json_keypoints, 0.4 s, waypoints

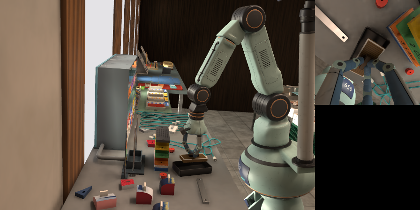R 290 78 82, 0 0 -100, 32 -95 -1, 8, tips 0 -18 146, 4 5 145, -9 5 144. Base. Camera 468 1254 577, -1 -97 -25, -100 0 7
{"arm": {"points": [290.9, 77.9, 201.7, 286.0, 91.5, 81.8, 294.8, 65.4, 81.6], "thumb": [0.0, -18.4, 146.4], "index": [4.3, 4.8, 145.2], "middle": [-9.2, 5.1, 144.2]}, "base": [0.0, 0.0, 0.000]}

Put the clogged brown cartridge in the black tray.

{"arm": {"points": [297.9, 71.2, 166.7, 290.2, 86.3, 47.5, 297.0, 67.5, 46.3], "thumb": [0.0, -9.7, 142.8], "index": [-0.6, -4.2, 140.3], "middle": [-6.8, 1.2, 142.3]}, "base": [-0.1, -0.2, 0.000]}
